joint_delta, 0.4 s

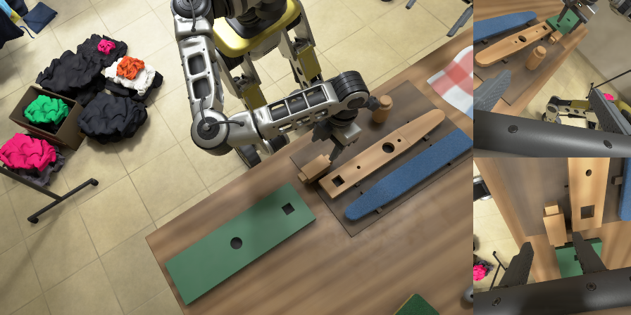R joints 78 29 -77 100 -104 112 -22, 433 -140 121, 0 -23 -97, 100 0 0, 55. L joints 2 58 16 117 -61 82 -29, 360 242 214, 17 -87 -46, -87 -35 35, 110. Torso joints 369. Base. Camera 705 -429 998, -40 11 -91, 57 81 -16

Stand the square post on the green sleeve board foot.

R543474420476509498526500 L502501500500502500502500 T498 B500500500
